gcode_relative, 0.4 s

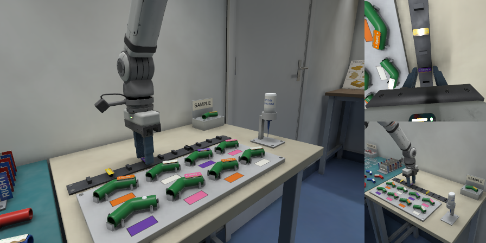R 592 148 26, -1 0 -100, 97 24 0, 41. Camera 113 238 235, 89 -37 -25, -39 -92 -4

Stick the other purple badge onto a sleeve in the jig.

G91 G1 X-0.5 Y-0.1 Z-0.5 A0.0 B-0.1 C0.0 S30.7
